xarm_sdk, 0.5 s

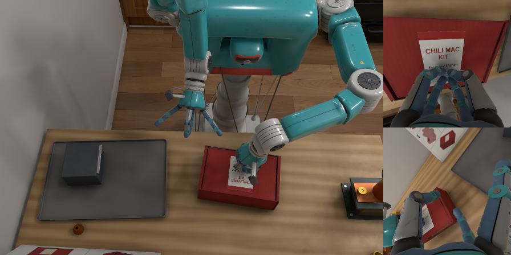R 418 -182 994, 78 -12 -61, -61 8 -79, 39, tips 0 -27 123, 96 0 108, 0 26 123, -96 0 108. L 486 -12 922, -6 -22 -97, 61 -78 14, 7, tips 0 10 123, 13 0 125, 0 -10 123, -10 0 123. Base. Camera 944 -151 1899, -51 -2 -86, -3 100 0
right.set_servo_cartesian([418.3, -182.4, 994.1, -127.9, -0.3, -98.2])
right.set_gripper_position(266)
right.move_thumb(0.0, -26.6, 123.1)
right.move_index(96.1, 0.0, 108.4)
right.move_middle(0.0, 26.3, 122.8)
right.move_ring(-96.4, 0.0, 108.4)
left.set_servo_cartesian([486.4, -11.6, 921.6, 171.6, 10.4, 36.7])
left.set_gripper_position(46)
left.move_thumb(0.0, 10.0, 123.0)
left.move_index(12.7, 0.0, 124.7)
left.move_middle(0.0, -10.3, 123.1)
left.move_ring(-10.1, 0.0, 123.3)
base.move(0.0, 0.0, 0.0)

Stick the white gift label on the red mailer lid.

right.set_servo_cartesian([418.4, -182.3, 993.9, -127.9, -0.2, -98.2])
right.set_gripper_position(267)
right.move_thumb(0.0, -26.7, 123.1)
right.move_index(95.5, 0.0, 108.9)
right.move_middle(0.0, 26.4, 122.8)
right.move_ring(-96.5, 0.0, 108.6)
left.set_servo_cartesian([483.9, -10.9, 913.9, 171.7, 10.6, 36.7])
left.set_gripper_position(45)
left.move_thumb(0.0, 9.7, 123.4)
left.move_index(10.2, 0.0, 122.8)
left.move_middle(0.0, -10.6, 123.2)
left.move_ring(-9.9, 0.0, 123.3)
base.move(0.2, 0.0, 0.0)
